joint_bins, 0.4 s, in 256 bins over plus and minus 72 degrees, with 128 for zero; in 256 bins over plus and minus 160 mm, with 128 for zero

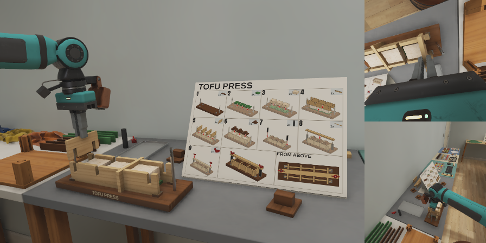R joints 7 -13 108 0 85 -19, 517 -57 1003, 0 0 -100, -21 98 0, 9. Base. Camera 126 -773 1185, 75 63 -22, 63 -77 -7

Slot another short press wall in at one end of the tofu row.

128 128 129 128 128 128 1 128 128 128
